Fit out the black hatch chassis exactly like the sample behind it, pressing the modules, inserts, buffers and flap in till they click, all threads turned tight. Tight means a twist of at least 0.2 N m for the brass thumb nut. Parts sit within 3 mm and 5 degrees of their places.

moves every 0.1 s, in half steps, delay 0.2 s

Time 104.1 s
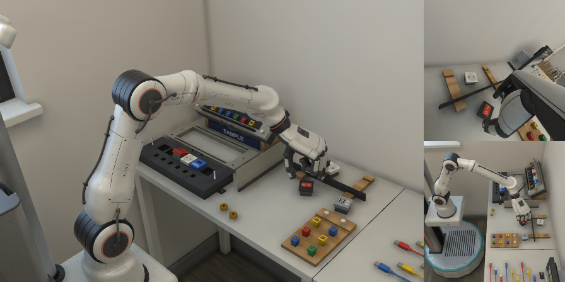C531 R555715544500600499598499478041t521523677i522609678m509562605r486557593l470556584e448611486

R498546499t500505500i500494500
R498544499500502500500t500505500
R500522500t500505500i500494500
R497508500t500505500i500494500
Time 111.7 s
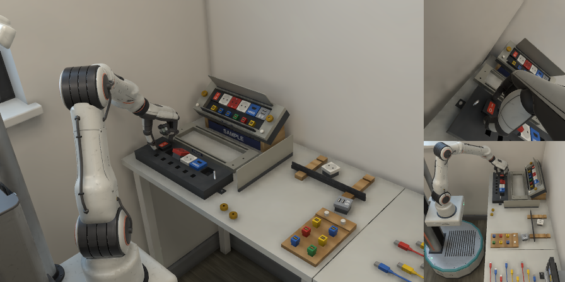C531 R435717612502600500571499570032t522530677i522604679m509562602r486557588l469556580e416607492

R510460506507500495500r500500503l501500502
R531470525519500482500r500500503l501500502
R535494530521500479500r500500503
R517524517513500488500l500499502
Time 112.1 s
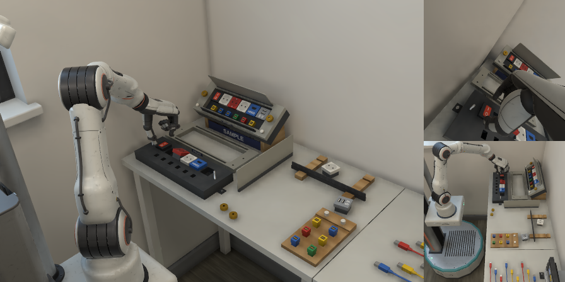C531 R438711615508599507571490570032t522530677i521604678m509561605r486557592l470556583e416606490

R505542504
R500542497
R501548496
hold
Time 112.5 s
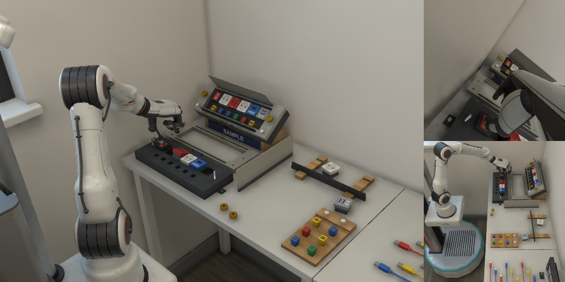C531 R440714618512598513570483569030t520531676i521604678m509561605r486557594l469555585e416607493

R507546498t503496502
Rt504495502
R508544497t505494503
R508530497t506487503i500505500
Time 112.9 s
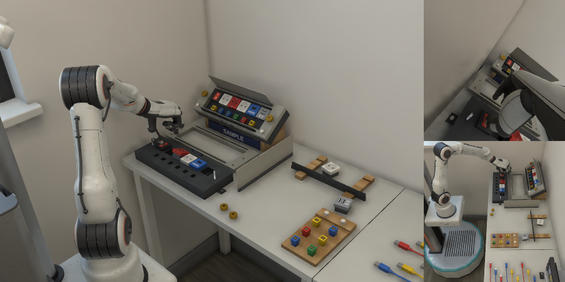C531 R439714618510599512570485570028t518533675i521604678m509561605r486557594l469555585e416607493

R508504497t506485503
R508480497t506483502
R507466495t504484501m500500501
R516456488t499497500
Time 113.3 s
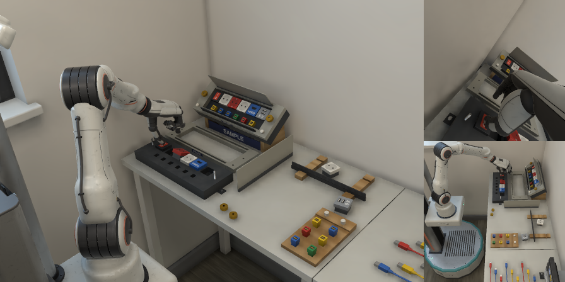C531 R441713618512599511570484570042t524522678i521608678m509561605r486557594l469555585e416607492

R538456475500502500500t497505499
R567458460499504502500t497507499
R591464447499504502500t498505499
R606472439499504502500
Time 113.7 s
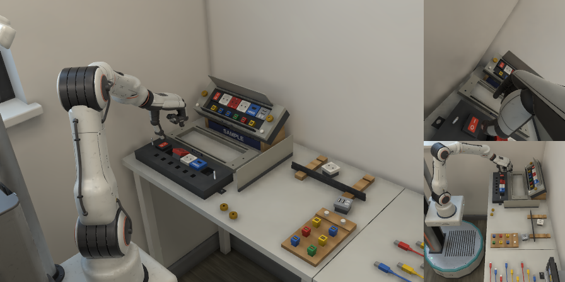C531 R449704613512599511571483568042t523522677i521609678m509561606r486557594l469555585e418604484

R615478438497506503500
R616484440497508503500
R617490442497508503500
R618494444496506502500
